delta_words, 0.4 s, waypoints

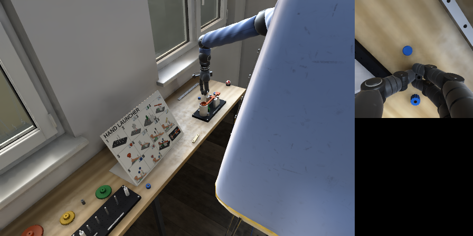R 121 904 1416, 0 100 0, -16 0 99, 0, tips 0 -8 174, 15 6 176, -15 6 177. Base. Camera 1701, -5 62 78, 100 8 0

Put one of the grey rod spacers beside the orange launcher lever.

R left 1 up 8 near 1 tipaway 0t500503499i500498499m500498499 B500500500
